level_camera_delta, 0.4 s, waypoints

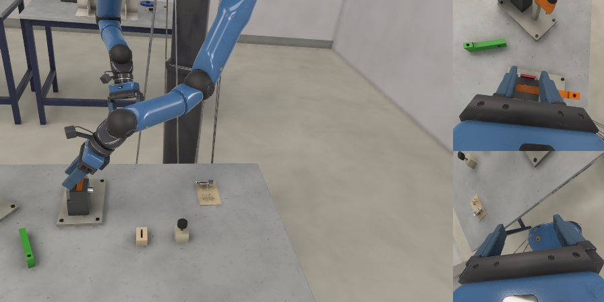R -259 691 1198, 21 82 -53, -92 35 18, 94. L -343 699 858, -61 78 -12, -19 0 98, 45. Base. Camera 827, 7 54 84, 99 -13 0

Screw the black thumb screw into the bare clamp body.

R500500500 L549476491510489490500 B500500500
